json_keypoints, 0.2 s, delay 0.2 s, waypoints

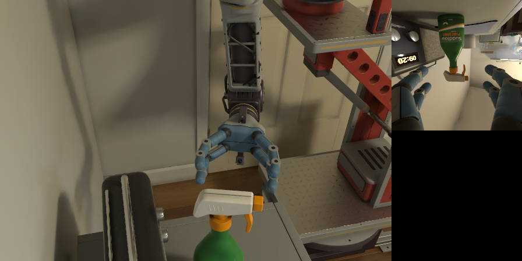R 546 492 143, 38 93 -1, -93 38 0, 108, tips 18 -62 146, 18 62 146, -18 62 147, -18 -62 147. Camera 723 976 643, -17 -77 -62, -98 22 -1
{"arm": {"points": [501.1, 380.5, 144.5, 605.6, 467.6, 143.0, 486.7, 515.8, 143.4], "thumb": [18.5, -62.2, 146.5], "index": [18.4, 62.2, 146.4], "middle": [-18.4, 62.1, 146.6], "ring": [-18.4, -62.2, 146.7]}}

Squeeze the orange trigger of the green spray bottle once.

{"arm": {"points": [498.1, 375.1, 144.2, 602.6, 462.2, 143.1, 483.5, 510.4, 143.4], "thumb": [18.5, -62.5, 146.4], "index": [18.4, 62.6, 146.1], "middle": [-18.4, 61.7, 146.4], "ring": [-18.4, -61.9, 146.5]}}
